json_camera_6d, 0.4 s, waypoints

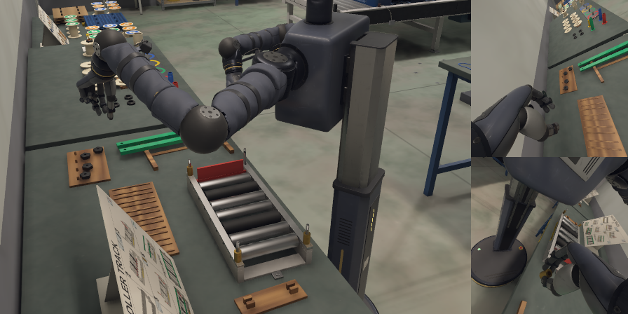R 28 -145 1615, 2 87 49, 30 47 -83, 10, tips 15 32 124, 24 56 125, 6 59 125, -10 43 56, -22 42 51. L -333 -117 1236, 1 87 48, 68 35 -65, 27, tips 15 -26 125, 24 -68 126, 6 -68 125, -10 -40 66, -21 -39 60. Base. Camera 830, -2 -87 -49
{"right": {"position": [0.028, -0.145, 1.615], "rotation": [0.955, -0.161, 0.250, 0.297, 0.468, -0.832], "gripper": 0.010, "thumb": [0.015, 0.032, 0.124], "index": [0.024, 0.056, 0.125], "middle": [0.006, 0.059, 0.125], "ring": [-0.010, 0.043, 0.056], "little": [-0.022, 0.042, 0.051]}, "left": {"position": [-0.333, -0.117, 1.236], "rotation": [0.737, -0.337, 0.586, 0.676, 0.348, -0.649], "gripper": 0.027, "thumb": [0.015, -0.026, 0.125], "index": [0.024, -0.068, 0.126], "middle": [0.006, -0.068, 0.125], "ring": [-0.010, -0.040, 0.066], "little": [-0.021, -0.039, 0.060]}, "base": [0.000, 0.000, 0.000]}

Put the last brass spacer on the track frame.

{"right": {"position": [0.023, -0.084, 1.517], "rotation": [0.704, -0.356, 0.614, 0.710, 0.336, -0.619], "gripper": 0.000, "thumb": [0.016, 0.041, 0.122], "index": [0.023, 0.052, 0.123], "middle": [0.006, 0.055, 0.124], "ring": [-0.010, 0.043, 0.056], "little": [-0.022, 0.042, 0.051]}, "left": {"position": [-0.333, -0.116, 1.236], "rotation": [0.738, -0.339, 0.584, 0.675, 0.351, -0.649], "gripper": 0.027, "thumb": [0.015, -0.025, 0.125], "index": [0.024, -0.068, 0.126], "middle": [0.006, -0.068, 0.125], "ring": [-0.010, -0.040, 0.066], "little": [-0.021, -0.039, 0.060]}, "base": [0.000, 0.000, 0.000]}
